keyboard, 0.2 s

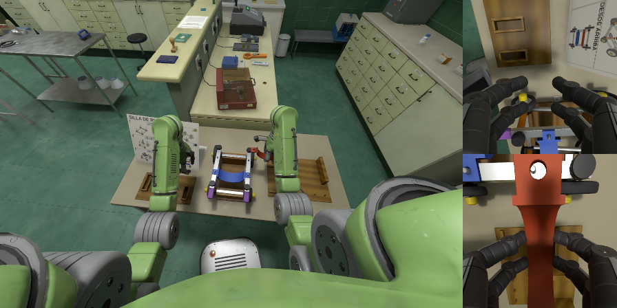R 185 634 410, 0 100 -1, 11 1 99, 26, tips 19 -21 146, 18 22 146, -18 21 146, -18 -21 146. L -207 624 351, 0 100 0, 20 0 98, 29, tips 19 22 147, 18 -23 147, -18 -22 146, -18 23 147. Base. Head -8 56. Camera 812, 0 83 56, 100 0 0

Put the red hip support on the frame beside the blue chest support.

R> a46 r5 x15
